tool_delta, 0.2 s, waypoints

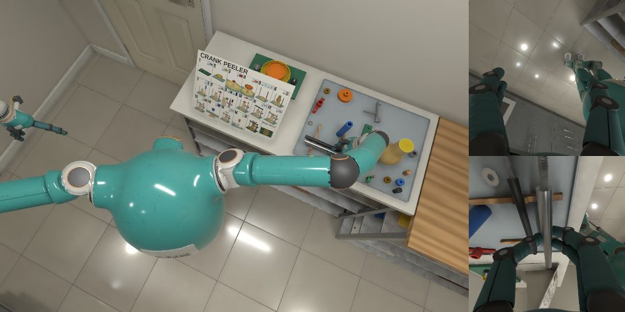R 427 1052 351, -29 95 14, -43 1 -90, 9, tips 0 -13 145, 12 12 146, -12 13 146. L -689 854 352, 0 100 0, 100 0 9, 126, tips 0 75 145, 12 -74 147, -12 -74 147. Base. Camera 1131, 0 95 30, 100 0 0

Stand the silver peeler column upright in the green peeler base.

R482500449500500500491t500525486i500482492m500480491 L500500500 B500500500
